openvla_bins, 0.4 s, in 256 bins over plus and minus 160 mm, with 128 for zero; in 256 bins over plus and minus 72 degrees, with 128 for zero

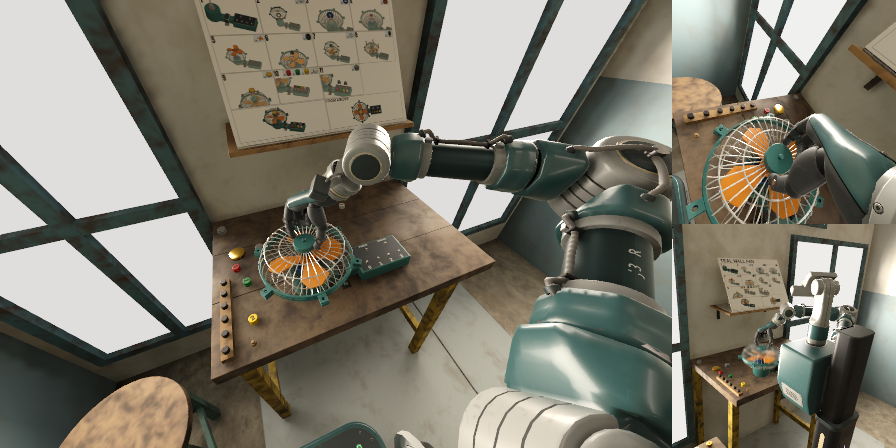R -65 31 474, -8 84 54, -86 -32 38, 31, tips 14 17 124, 14 80 125, 6 45 63, -10 43 56, -22 42 51. Base. Head -21 43. Camera 498, -2 -75 -66

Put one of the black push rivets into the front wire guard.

116 119 103 130 119 121 47 128 136 128 128 118 128 128 128 135 128 126 135 128 126 135 128 128 128 128 128
